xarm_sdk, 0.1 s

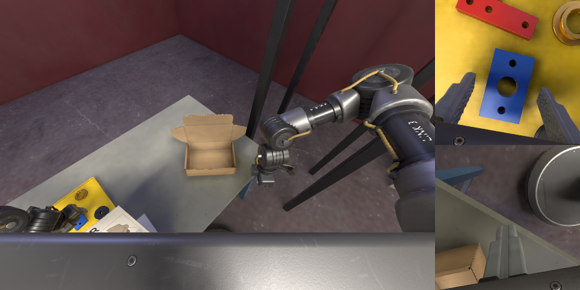R 372 -167 141, 1 -1 -100, -100 -1 -1, 0. L 242 598 28, 20 28 -94, 81 -59 0, 72. Base. Head 0 56. Camera 122 1 765, 56 0 -83, 0 -100 0
right.set_servo_cartesian([371.5, -167.1, 141.0, -179.4, -0.5, -89.6])
right.set_gripper_position(0)
left.set_servo_cartesian([242.1, 598.3, 28.4, -180.0, -20.2, 54.0])
left.set_gripper_position(559)
base.move(0.0, 0.0, 0.0)
head.move(0.0, 56.0)

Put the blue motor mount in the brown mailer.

right.set_servo_cartesian([371.0, -167.4, 141.2, -179.4, -0.5, -89.6])
right.set_gripper_position(3)
left.set_servo_cartesian([241.2, 597.4, 21.2, -180.0, -20.3, 54.0])
base.move(-0.1, 0.0, 0.0)
